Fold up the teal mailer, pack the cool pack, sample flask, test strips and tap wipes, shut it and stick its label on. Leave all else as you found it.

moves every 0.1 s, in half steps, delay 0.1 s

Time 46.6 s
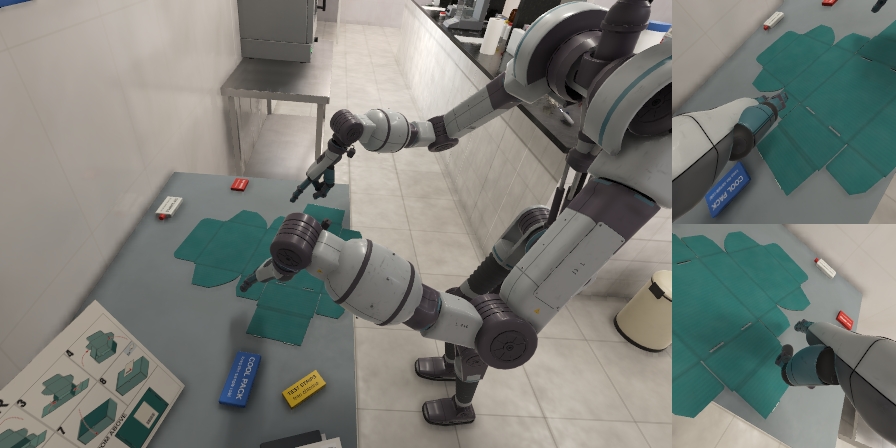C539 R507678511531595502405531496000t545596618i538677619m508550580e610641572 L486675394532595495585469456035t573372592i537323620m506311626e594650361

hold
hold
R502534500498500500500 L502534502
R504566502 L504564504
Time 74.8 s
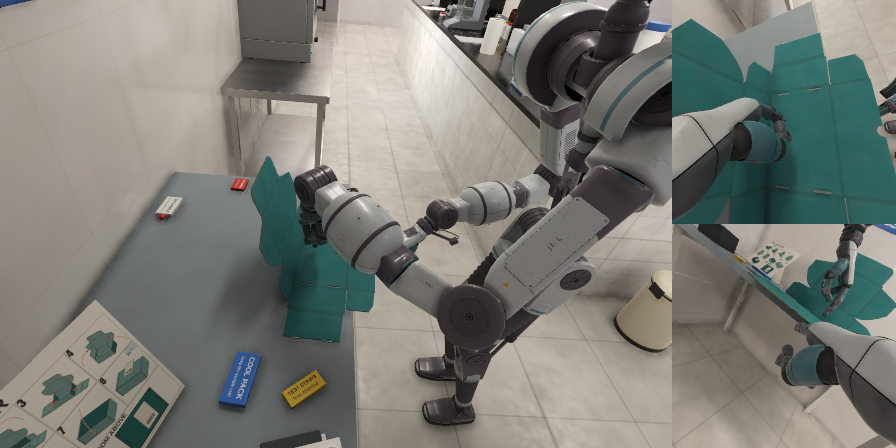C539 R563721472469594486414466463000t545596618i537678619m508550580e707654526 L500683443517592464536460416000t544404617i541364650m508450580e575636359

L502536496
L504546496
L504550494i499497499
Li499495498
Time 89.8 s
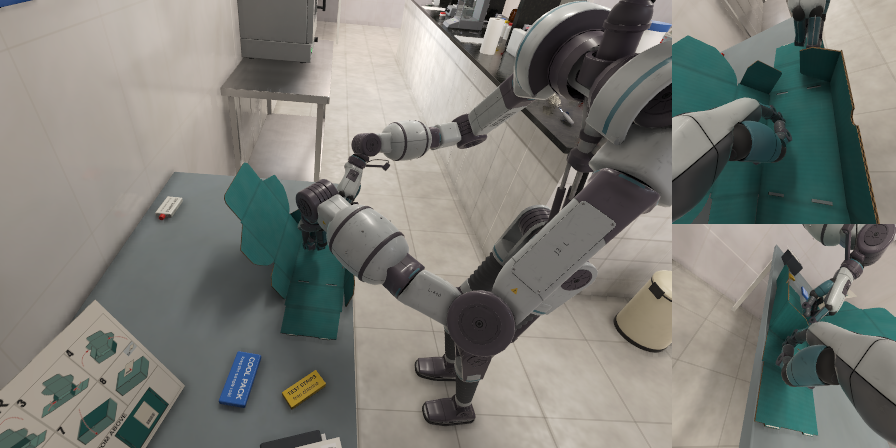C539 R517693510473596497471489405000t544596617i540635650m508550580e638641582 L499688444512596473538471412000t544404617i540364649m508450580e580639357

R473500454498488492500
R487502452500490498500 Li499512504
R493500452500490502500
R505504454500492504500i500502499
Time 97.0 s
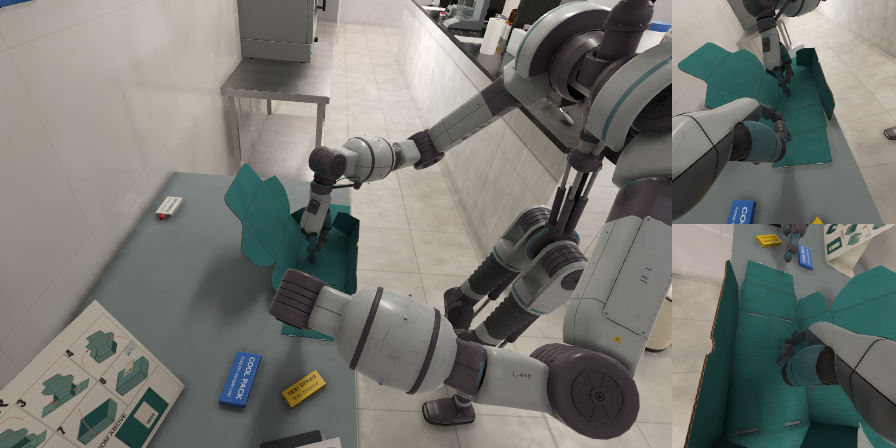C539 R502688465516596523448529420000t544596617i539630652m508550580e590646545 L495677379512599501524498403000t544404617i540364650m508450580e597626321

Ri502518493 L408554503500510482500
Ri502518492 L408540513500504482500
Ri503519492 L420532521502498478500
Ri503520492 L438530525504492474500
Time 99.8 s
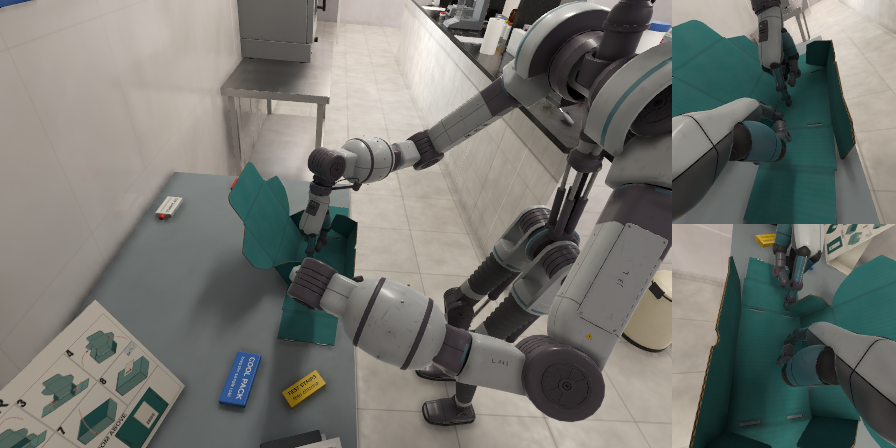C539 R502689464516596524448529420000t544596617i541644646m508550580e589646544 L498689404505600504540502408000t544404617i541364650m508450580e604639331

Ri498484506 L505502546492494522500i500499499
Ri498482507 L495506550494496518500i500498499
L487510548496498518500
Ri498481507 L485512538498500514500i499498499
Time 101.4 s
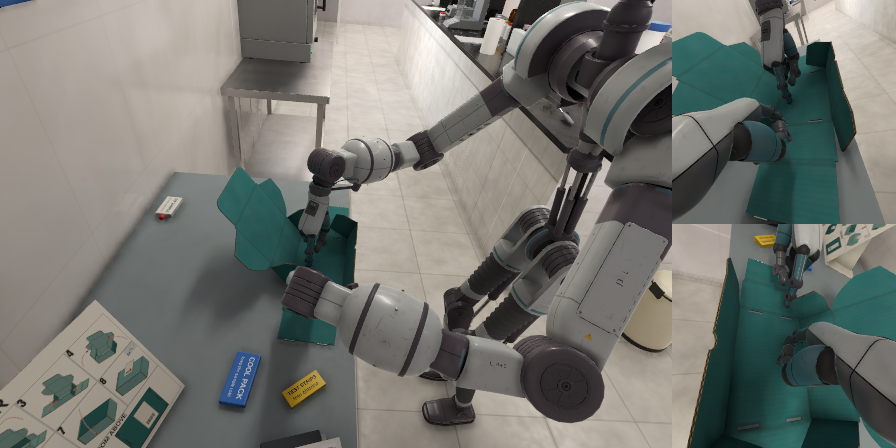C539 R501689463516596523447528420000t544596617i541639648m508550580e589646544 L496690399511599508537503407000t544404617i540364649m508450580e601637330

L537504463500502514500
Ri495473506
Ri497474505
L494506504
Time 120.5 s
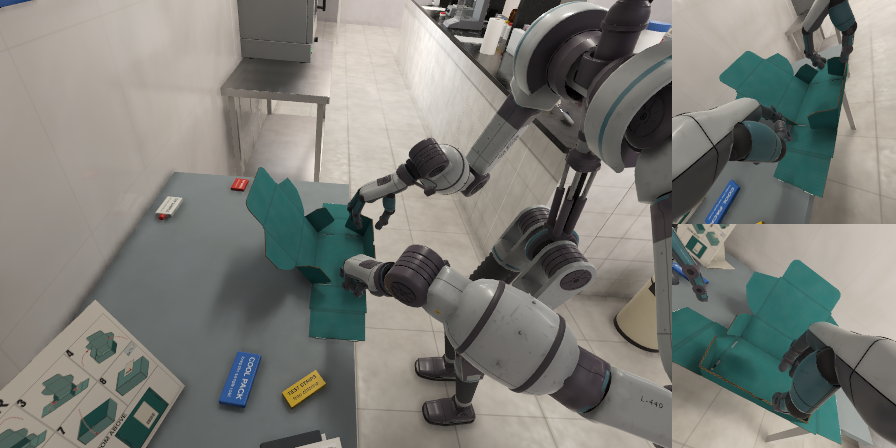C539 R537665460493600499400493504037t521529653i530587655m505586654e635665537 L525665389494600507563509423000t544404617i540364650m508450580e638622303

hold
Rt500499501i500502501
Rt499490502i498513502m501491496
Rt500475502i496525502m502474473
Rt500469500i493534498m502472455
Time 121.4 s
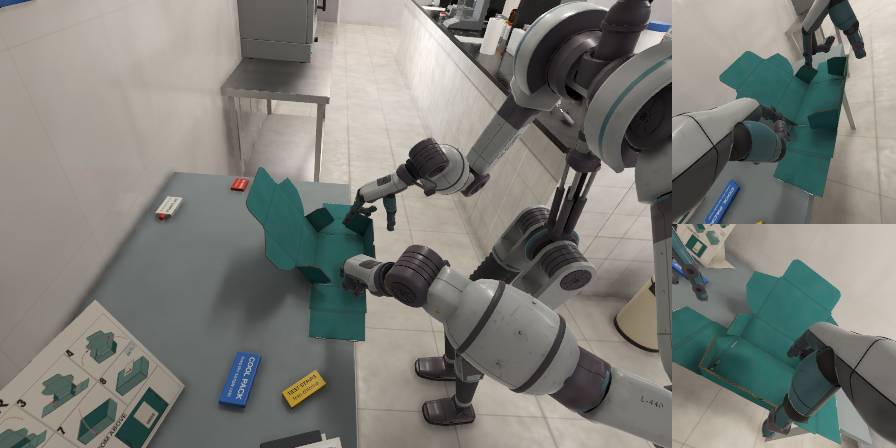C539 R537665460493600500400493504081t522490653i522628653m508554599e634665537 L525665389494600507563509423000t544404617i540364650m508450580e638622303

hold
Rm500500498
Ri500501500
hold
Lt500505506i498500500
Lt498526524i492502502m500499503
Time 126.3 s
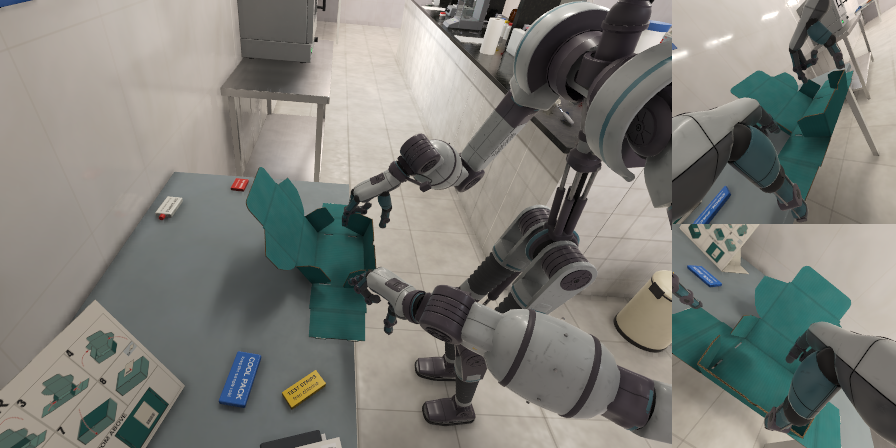C539 R533664461495600499401495490061t521502653i521612655m508555593e629663541 L535674392474593527561538431085t522514652i522372653m509446593e661623303

R484502502500484498500t500511500i500490500 L536540509524494524500
R482500502500486498500t500511500i500490500 L534540507522494524500e599572592
R484498502500486500500t500511500i500490500 L534538509524494524500e604590628
R484500504500484500500t500509500i500495500 L534540511524494524500e596588647
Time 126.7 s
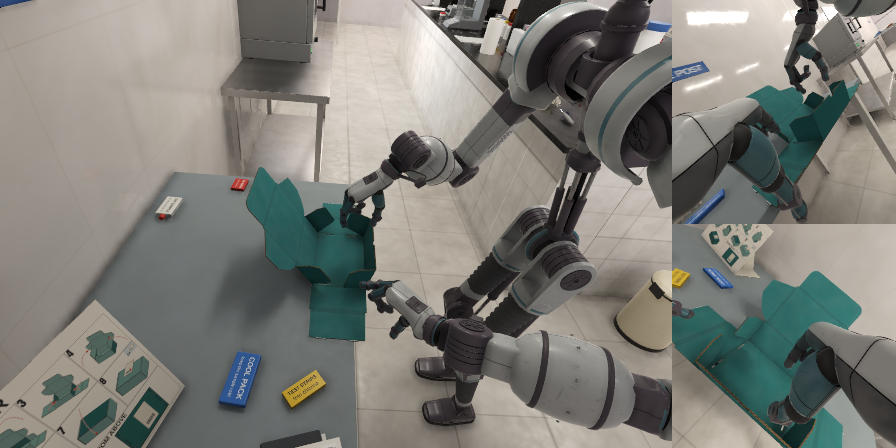C539 R529665461496600499402496479041t521515653i521598655m508555593e625661545 L542682395458581541555559441085t522514652i522372653m509446593e679631314

R482500504500484498500t500502500i500496500 L534542513524494524500e580578651
R480500502500484498500t500502500i500498500 L536544515526494526500e564568651
R480502502500484498500i500496500 L536546515526494526500e548558647
R480500502500484498500t500509499i501490499m500500497 L534546515526494526500e526552640
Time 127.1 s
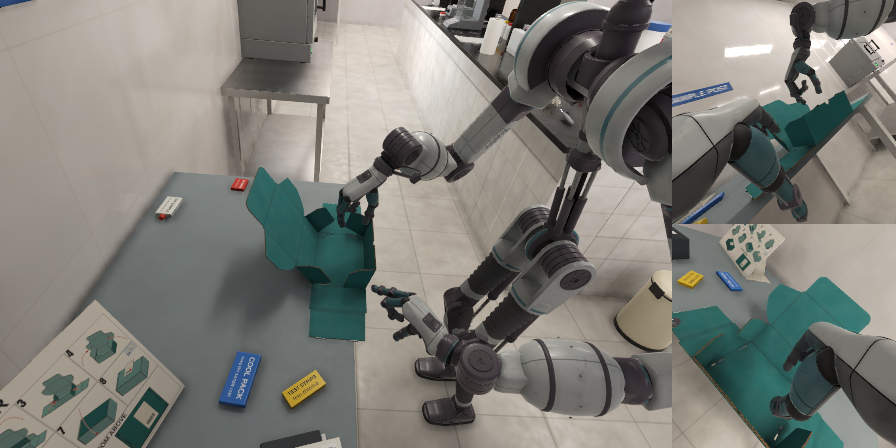C539 R526665461497600499405497468031t521522653i522592655m508554593e621658549 L549690398443564552546577455085t522514652i522372653m509446593e697647344

R480498502500484498500t500501500i500501500m500500499 L530554518526494526500e506544626
R482502502500482498500t500499500i500503500m500500501 L522572516522496520500e483538596
R480498502500482498500 L506590510512498512500e461534561
R480504502500484498500 L488602502e442532529
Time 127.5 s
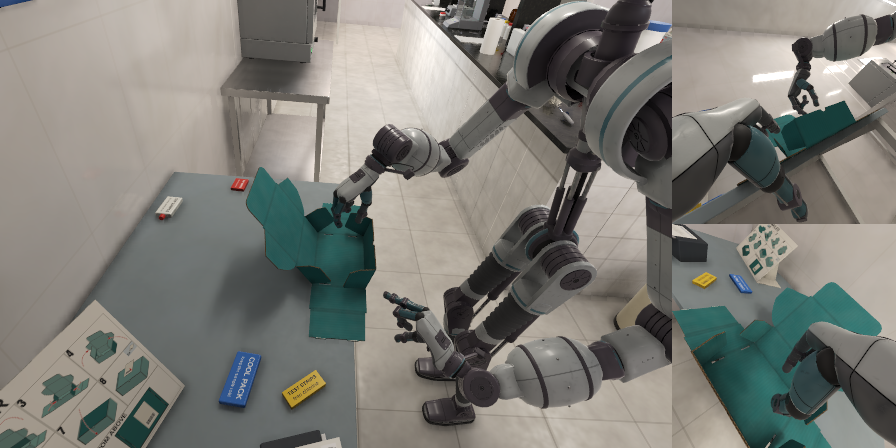C539 R522664462498600500410498457027t521525653i522590655m509554592e616655552 L555700401431542558532591472085t522514652i522372653m509446593e699656370

R480502502500484498500 L468598500e428532515
R484520502500486498500 L442572503e418530505
R492566502 L418538505e414526497
R498600500 L418508503
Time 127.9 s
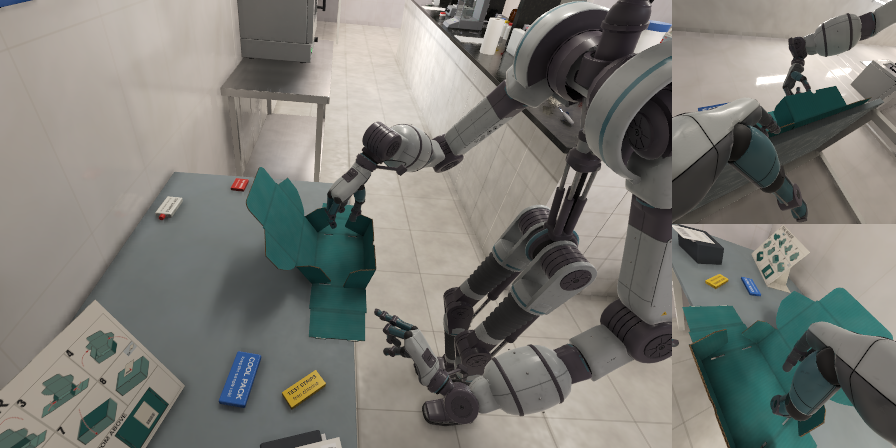C539 R518666462500600500415500447029t521524653i522591655m509554593e612652555 L549718402430539559530592475085t522514652i522372653m509446593e685663375

R502608500 L452496503
R502592498 L488500500
R504568500
R502544500
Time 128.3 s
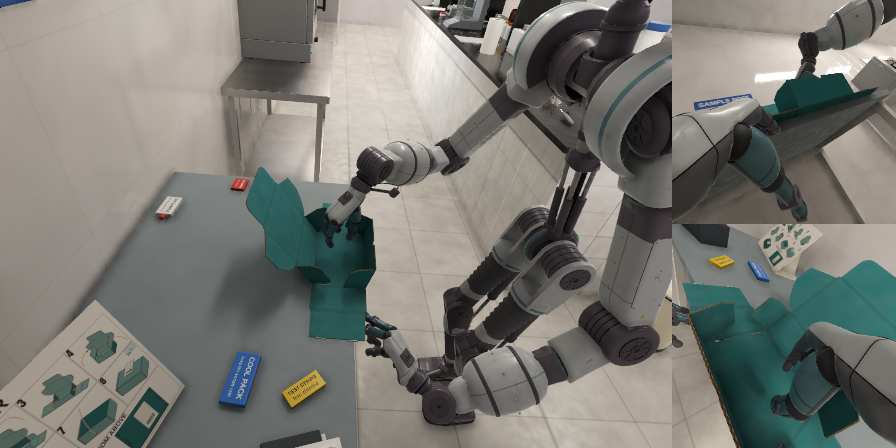C539 R518686462501600500416501446029t521524653i522591655m509554593e619655554 L538720403430540559531592474085t522514652i522372653m509446593e675666375

R502536500
R500526498
R500516500
Ri499502500
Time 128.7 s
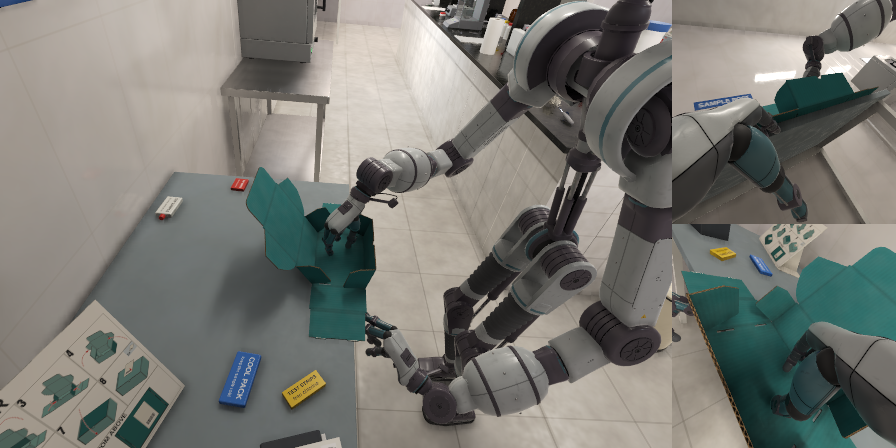C539 R518692462500600499416499446028t521524653i522590654m509554593e622656554 L538719402430540559531591474085t522514652i522372653m509446593e675666375

Ri499502501
hold
Ri499503501
Rt501501501
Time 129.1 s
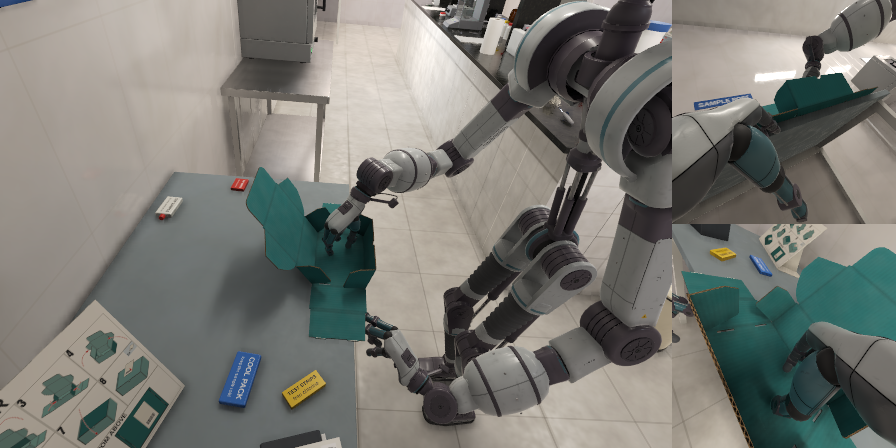C539 R518692462500600499416499446028t521524653i522590654m509554593e622656554 L538720402430541559531591474085t522514652i522372653m509446593e675666375

L494496500
Ri499504501 L492496498
Ri499504500
hold
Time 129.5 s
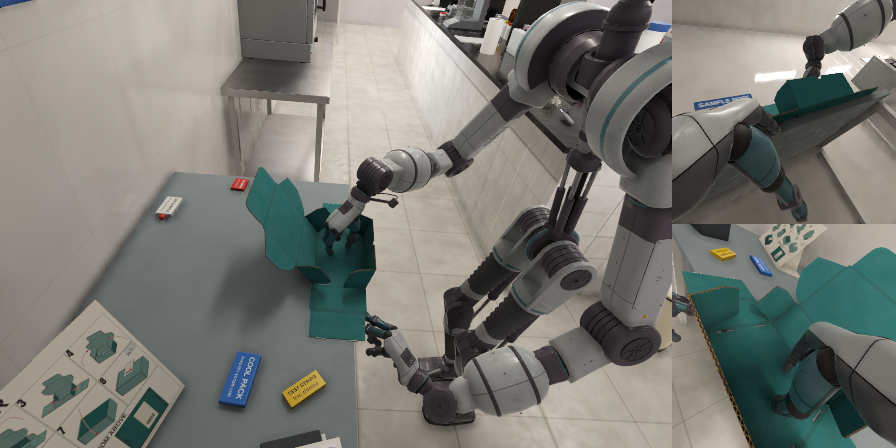C539 R518692462500600499416500446027t521525654i522590655m509554593e622656554 L538719402430541559531591474085t522514652i522372653m509446593e675666375

Ri499505500
R500516502500500500500
Rt502500500
Rt502499500i499505501
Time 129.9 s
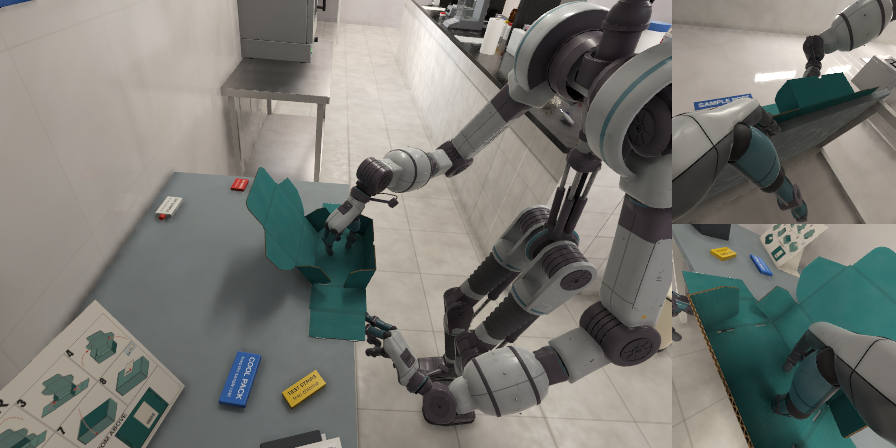C539 R518692462500600499416500446027t521525654i522591654m509554593e622656554 L538719402430541559531591474085t522514652i522372653m509446593e675666375

hold
Rt502499500
hold
Ri499506500
Rt502499500
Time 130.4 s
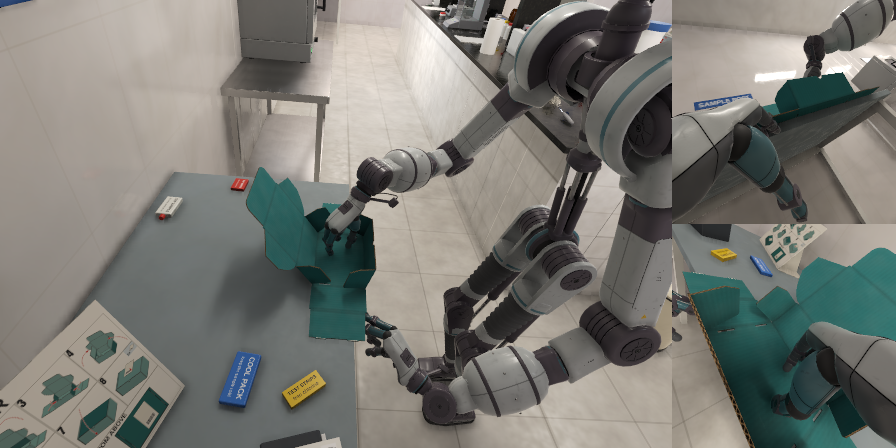C539 R518692462500600499416499446028t521525653i522591654m509554593e622656554 L538719402430540559531591474085t522514652i522372653m509446593e675666375

hold
Rt502498500
hold
Ri499506501
L498500500
Rt502498501
hold
hold
R500516500i499506501
Rt502498501
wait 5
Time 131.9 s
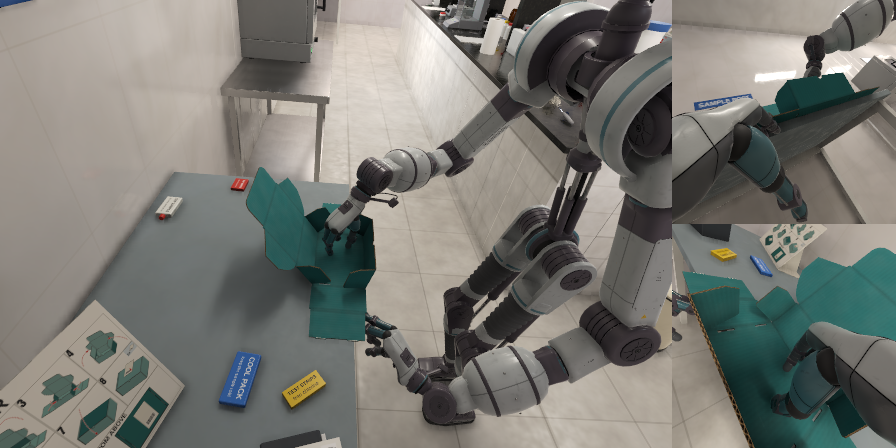C539 R518692462500600499416499446028t521524653i522591655m509554593e622656554 L537719402430540559531591474085t522514652i522372653m509446593e675666375

Rt502497500
hold
hold
Ri499507500
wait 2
Rt502497501
hold
L498500500t500495502i500501501
Rt501501500i499500500 L498482498498504498500t500492502i500504502
Rt500506499i500494499m500500498 L496456494496510494500t500489501i500508501
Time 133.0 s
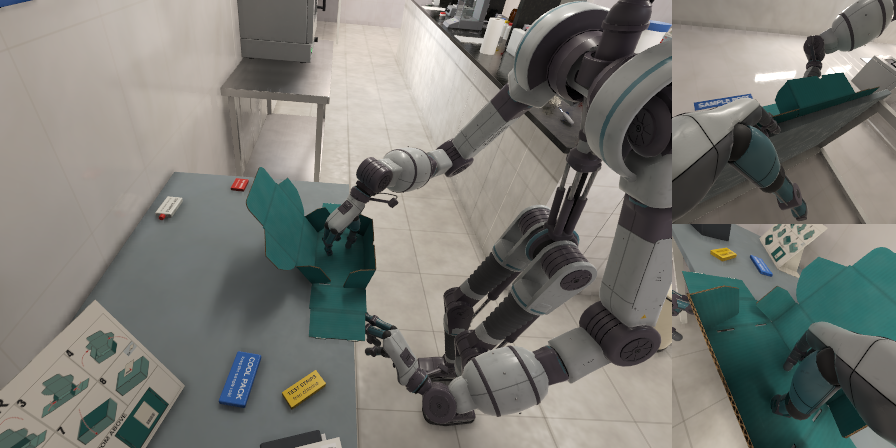C539 R518692462500600499416500446029t521524653i522594655m509554593e622656554 L537719402430541559531591474081t522511653i522373654m509446593e675666375

Rt500510499i501490499m500499496 L494440488490518492500t500489500i500510501e509478422
Rt501511498i502489498 L494438486486526488500i500509500
Ri501492499m500500496 L490440488484530488500i500505498
Rt501506499i500498500m500500496 L486440492482532488500t499498499i499505499
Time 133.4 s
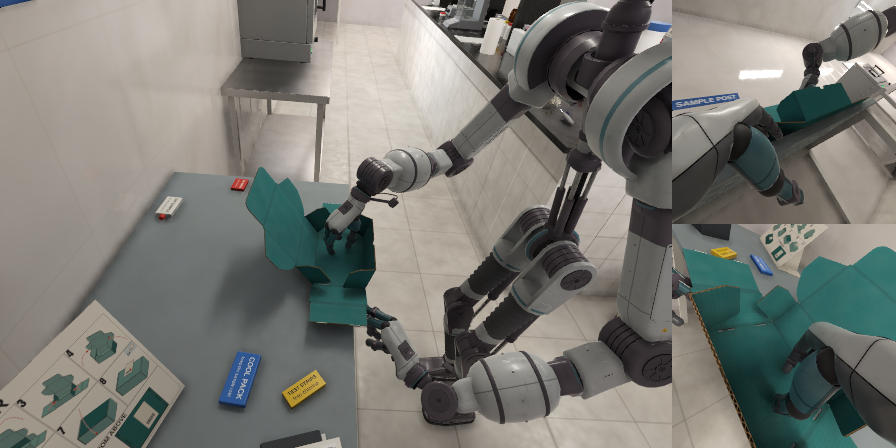C539 R518692462501600500416500446021t521527653i523584653m509554589e622656554 L537707400442550565532587462061t522498654i522388656m509446593e676662361

Rt501502500i500502501m500500496 L482444500482534490500t499494500i499506500e446460393
Rt500499500i499505501m500500496 L480448506482534492500t500491500i500508500e434460401
Rt500498501m500501497 L478450510480532494500t500490500i500508500e429460413
Ri499506501m500501500 L480452510478532496500t500490500i500509500e427458421
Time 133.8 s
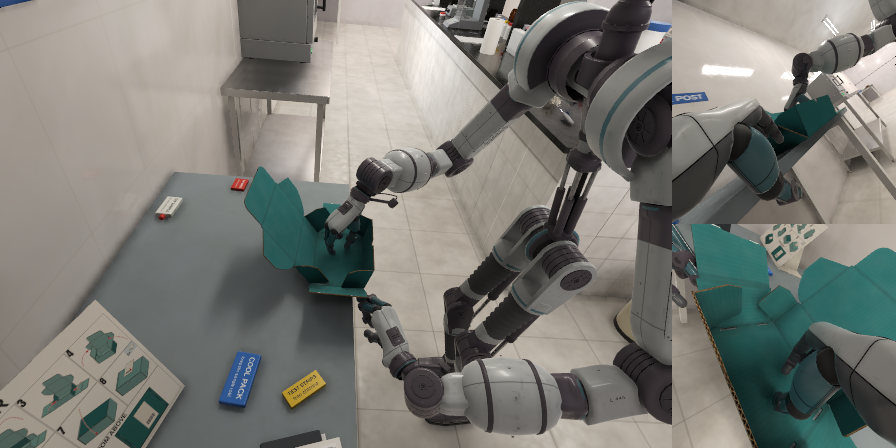C539 R518693462500600499416500446019t521529652i523583653m509554584e622656554 L534696401461562568526578444048t521491653i522398655m509446593e667654339

Rt500497501i499507501m500500502 L480450512476530496500t500490500i500509500e425456427
Rm500500504 L482450514474528496500t500490500e425454433
Rt500496501i499505501m500500504 L484448516472528498500t500490500i500505500e425452439
Rm500500503 L484446516472526500500t500500499i500505499e425450445
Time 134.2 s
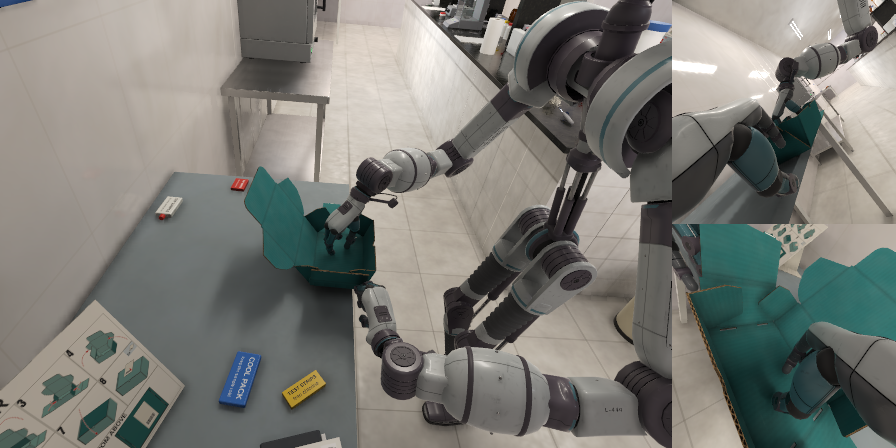C539 R518692462500600500416500446020t521529652i523586653m509554586e622656554 L531686404476575562515566426031t521479654i522409655m509446593e652645324

Rm500500502 L486444520472522500500t501491498i502514497m500500498
Rm500500502 L488440524474518498500t502480496i504522494m500501496
Rm500500502 L490438528476516498500t502476495i503521494
L490440530480514500500t499504502i498486503m500500502
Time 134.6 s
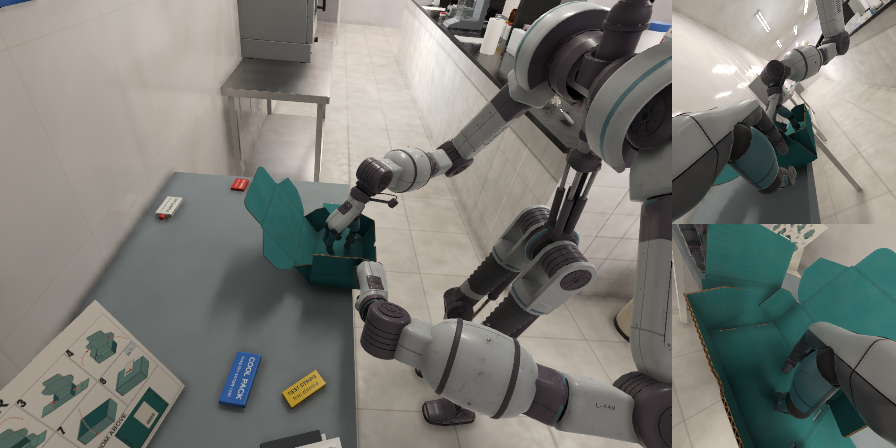C539 R518692462500600499416500446021t521529653i522586654m509554589e622656554 L529675407484586549503550413005t523463651i525430651m509446590e637635314

Rm500500501 L491452540482510500500i496474506
Ri499505501 L491466548482506500500i497480504
Rm500500501 L493480558482504500500i499491501
L493490558484502500500i499496500
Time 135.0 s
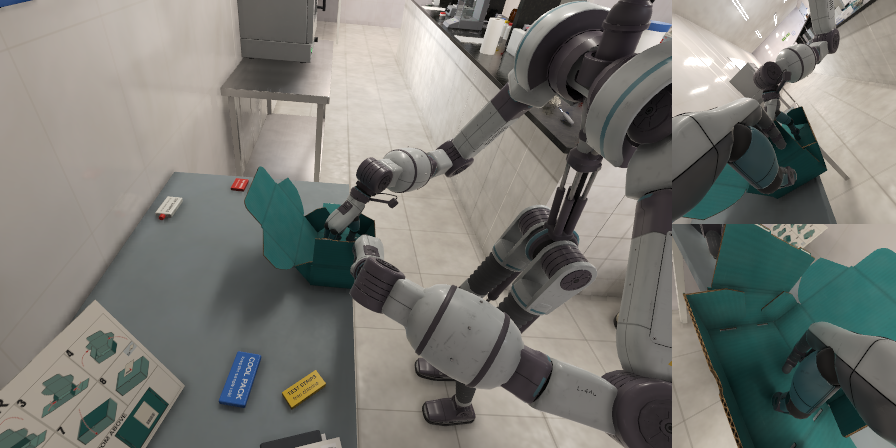C539 R518692462500600499416500446021t521529653i522586654m509554590e622656554 L528666415487592537497537407022t521471653i522411655m509446593e626630312

L492492520494500500500
L492488472506500500500i499497500
L491498438510500500500i499498500
L491514434510500498500
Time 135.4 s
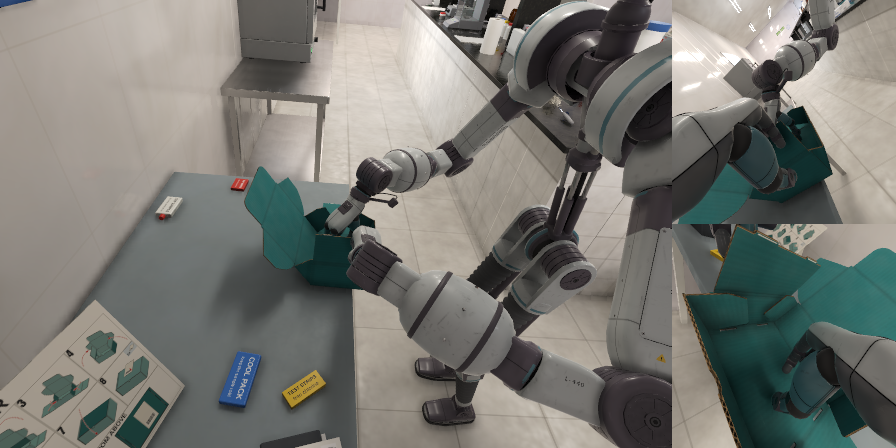C539 R518692462500600499416500446021t521529653i522587654m509554591e622656554 L526664416487593535496535406024t521472654i522409655m509446593e621630313

L491524436510500498500i500501500
R500512502 L491526438510500500500
R500478502 L491526436508500500500i500502500
R498434500 L493524438506500500500i500502500
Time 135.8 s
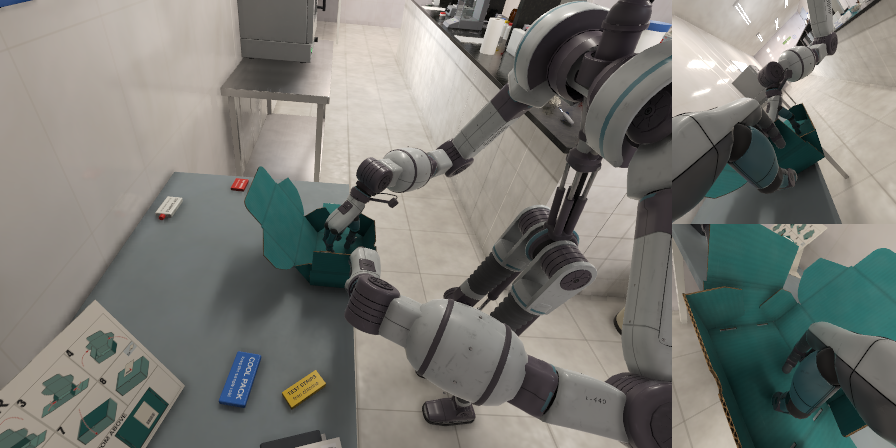C539 R518692462500600499416500446022t521529653i522587654m509554591e622656554 L525668403487590542496542409024t521472654i522410655m509446593e627629310

R494396498t500499500i500501500m500500502 L495516456504500500500
R496390500t500498500i500501500
R498410510492504496500 Li500501500
R498436522482508490500
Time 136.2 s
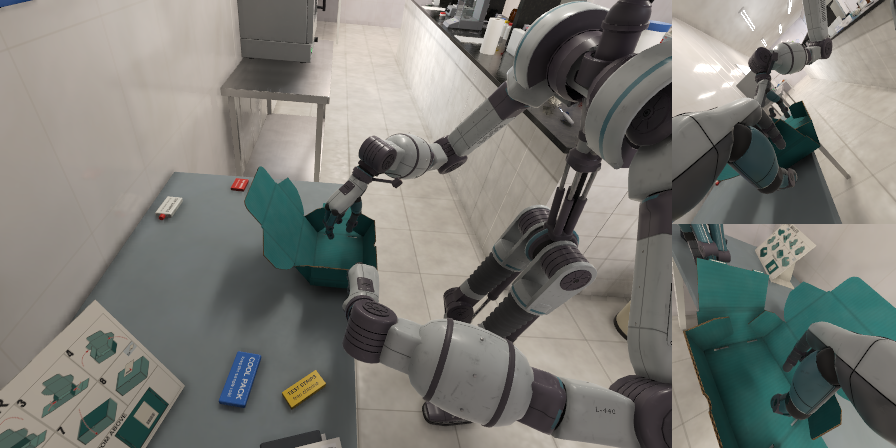C539 R517672462499600499416499446027t521525653i522591655m509554593e616654555 L524670396487589544496544410023t521472654i522411655m509446593e630628309

R500466532472510486500
R501488536468512486500 L500502500
R503500538466514487500
R503504536466514487500
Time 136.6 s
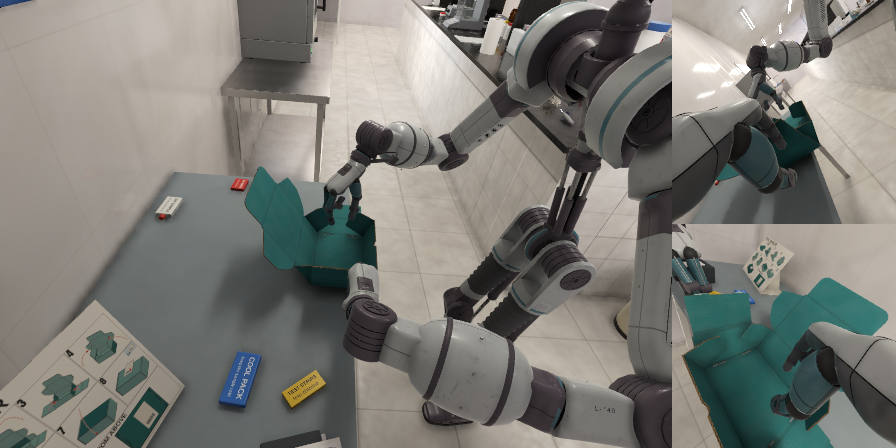C539 R517666468507598479412496453028t521524653i522592655m509554593e619653559 L524670396487589544496544410023t521472654i522412655m509446593e630628309

R503504538466514487500
R503504538466514487500
R503504536466514487500
R503504536468514486500
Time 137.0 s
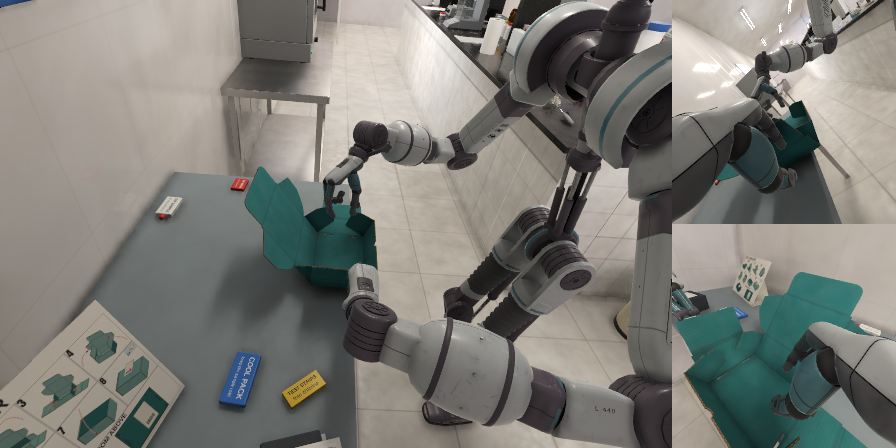C539 R518665474513588455407495463028t521524653i522592655m509554593e629653562 L524670396487589544496544410023t521472654i522412655m509446593e629628309

R503504536468514486500
R503504536466514487500
R505506534466514487500
R505506534466514487500
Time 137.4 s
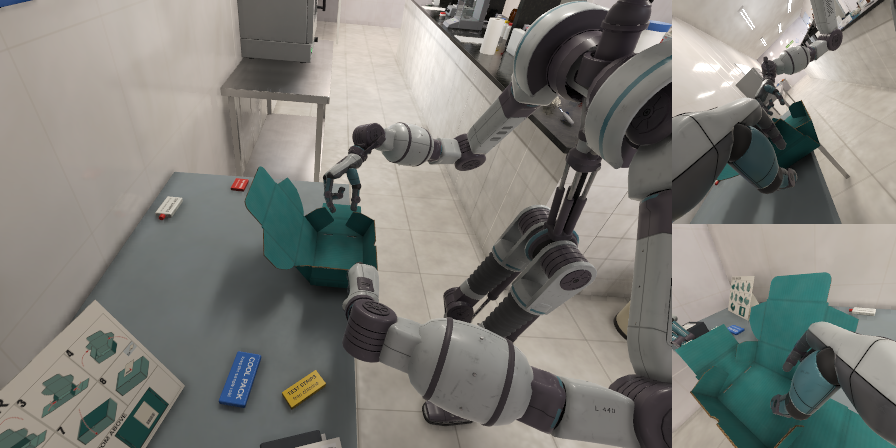C539 R518665481515574434404496474028t521524653i522592655m509554593e638654564 L524670396487589544496544410023t521472654i522412655m509446593e629628309

R505506534466514487500
R505506534466514489500
R504506532468514488500
R505506534466514487500
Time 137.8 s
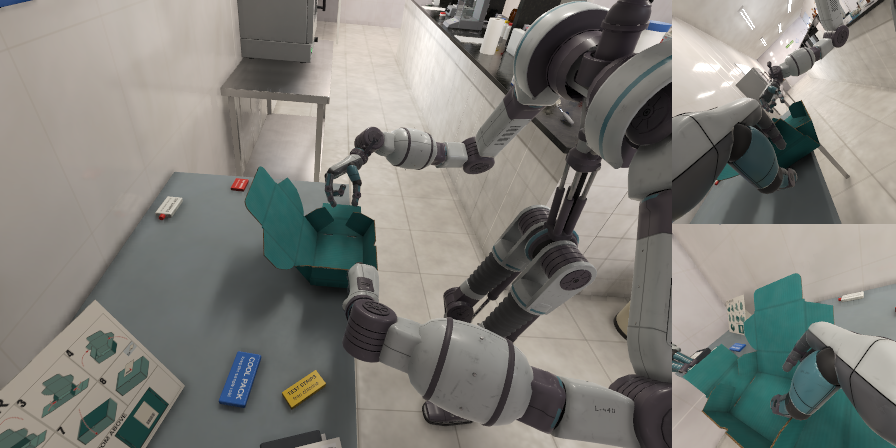C539 R519665487513554417401500484028t521524653i522592655m509554593e647656562 L524671396487589544496544410023t521472654i522412655m509446593e630628309

R505506534466514487500
R505506534466514487500
R504506530466514487500
R504506530466514487500
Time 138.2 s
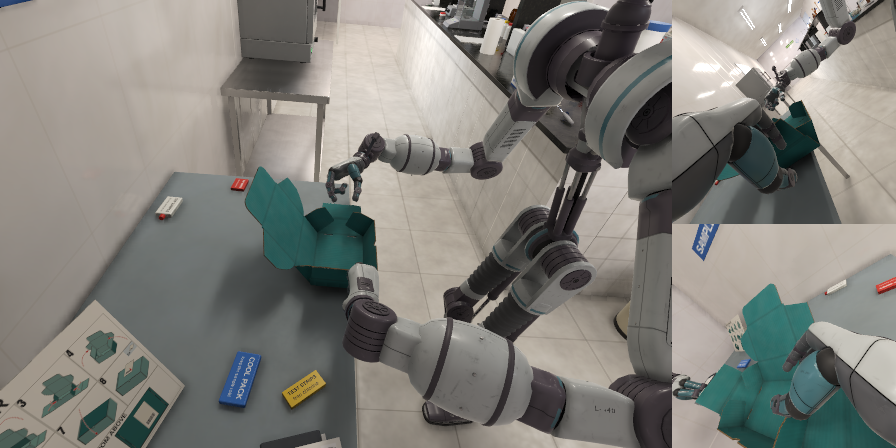C539 R520665494508531405400507493028t521524653i522592655m509554593e654658557 L524671396487589544496544410023t521472654i522412655m509446593e630628309

R506506530468514486500
R506506530468514486500
R504506530466514487500
R504506528466514489500
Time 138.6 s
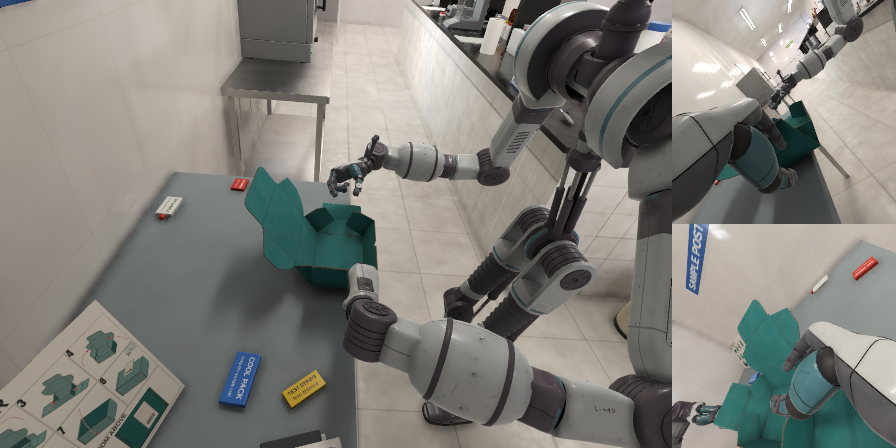C539 R520665500500508400401516501028t521524653i522592655m509554593e660661551 L524671396487589544496544410023t521472654i522412655m509446593e629628309

R504504520476510492500
hold
hold
hold
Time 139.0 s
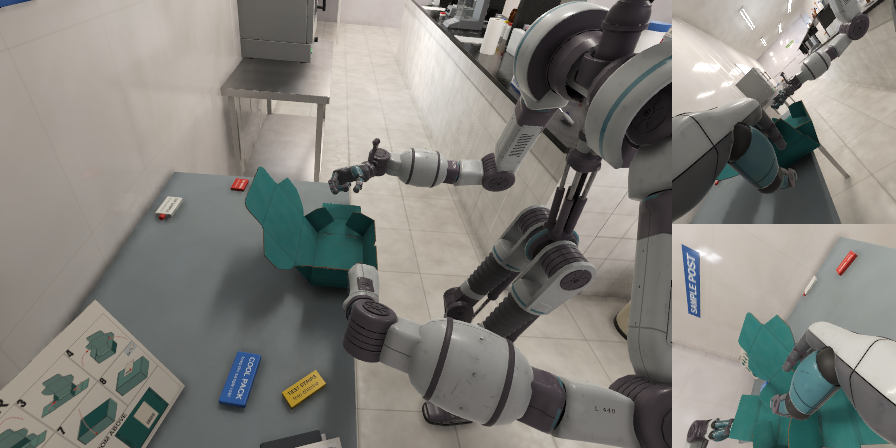C539 R521664503495494400402521504028t521524653i522592655m509554593e663663545 L524671396487589544496544410023t521472654i522412655m509446593e629628309

hold
R500500500
L504502500
R500500498
L502502500
hold
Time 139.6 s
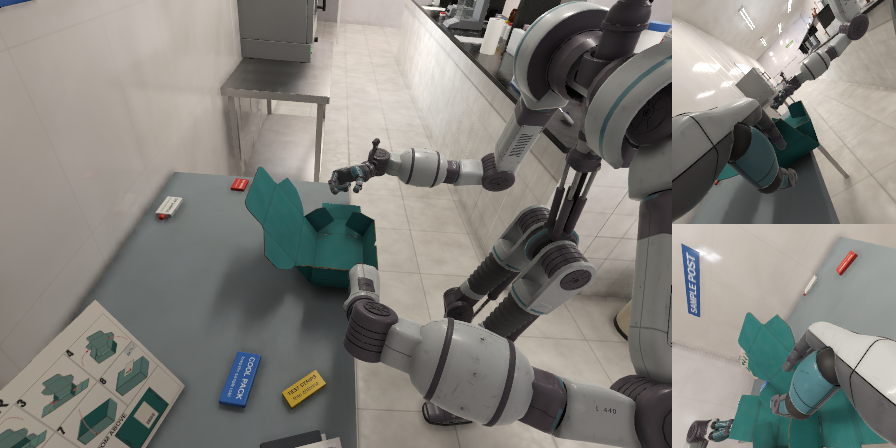C539 R521665503495494400402521504028t521524653i522592655m509554593e663663545 L525671396487589544496544410023t521472654i522412655m509446593e630628309

hold
R486506490t500498500i499502500
R472508478t500494500i499506500
R464510473t500491500i499509500
R464510473t500489500i500510500
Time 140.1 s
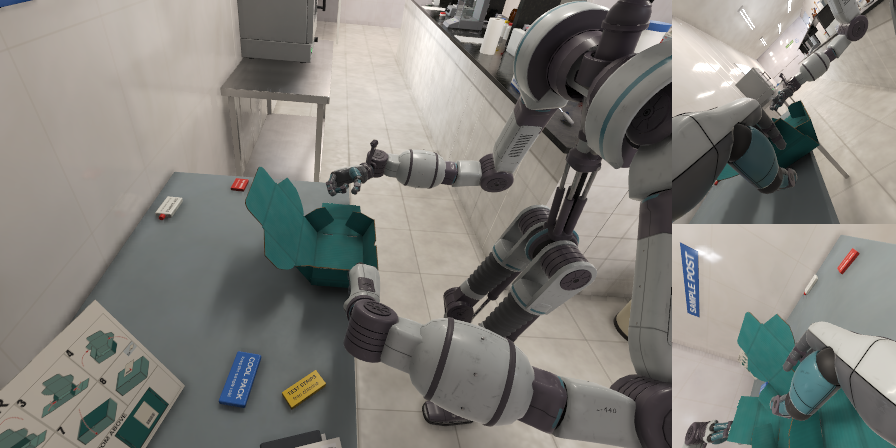C539 R518665501495494400402521504032t521522653i521594655m509554593e661663544 L525671396487589544496544410023t521472654i522412655m509446593e630628309

R468510472t500489500i500511500
R470508470t500489500i500511500
R479510464t500489500i500511500
R487508462t500489500i500510500
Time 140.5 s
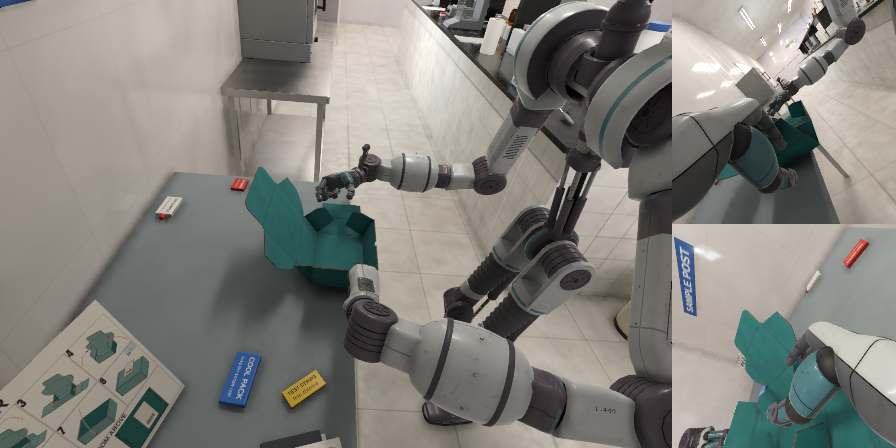C539 R511667495495494400402521503052t521508653i521608655m509554593e654665541 L525671396488589544496544410023t521472654i522412655m509446593e630628309

R495506462t500489500i500510500
R499504466t500489499i500509499
R500506472i501507499
R500504478
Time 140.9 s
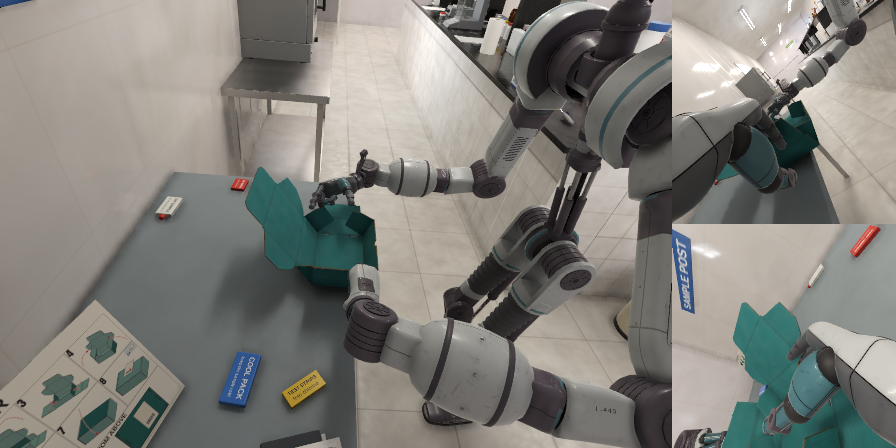C539 R509669488495494400402521503074t521494653i521622655m509554593e652666537 L525671396488589544496544410023t521472654i522412655m509446593e630628309

R500506482
R500508486
R500510492
R500510496
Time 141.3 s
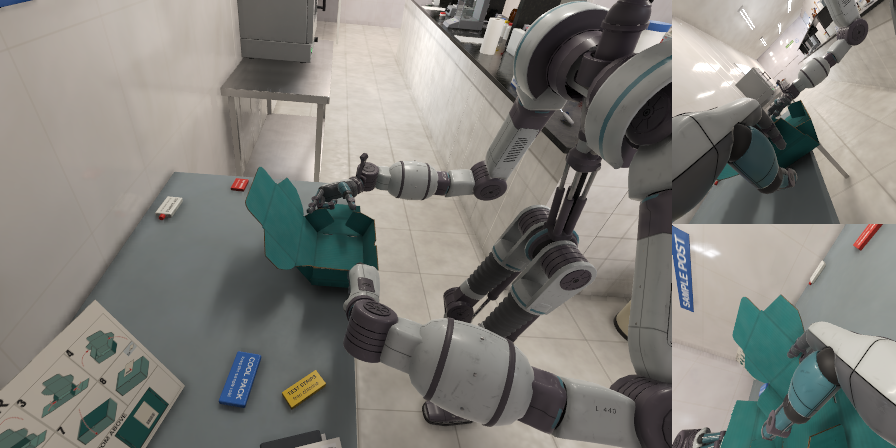C539 R509670484495494400402521504079t521491653i522626654m509554593e652667535 L525671396488589544496544410023t521472654i522412655m509446593e630628309

R500510498
R500508498
R500508498
R500510500
